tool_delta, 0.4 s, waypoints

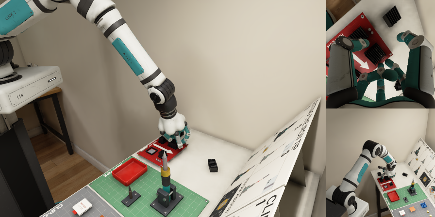R 36 465 677, 21 95 23, 76 0 -65, 47, tips 0 -54 145, 66 -21 147, 11 16 146, -12 17 147, 20 7 93. Base. Camera 1324, -2 42 91, 100 5 0

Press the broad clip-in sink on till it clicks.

R499499501500500500495t500509502i500500500m500500500r500500500l500500500 B500500500
